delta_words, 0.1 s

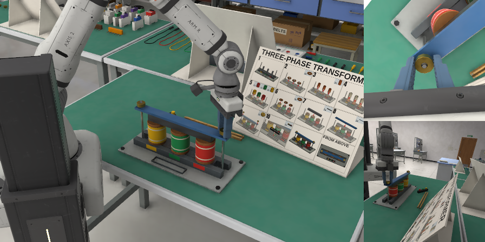R 119 663 1024, 0 100 0, -34 0 94, 27. Base. Camera 1620, 0 52 85, 100 0 0

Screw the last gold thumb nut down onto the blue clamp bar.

R near 1 open 15 B500500500
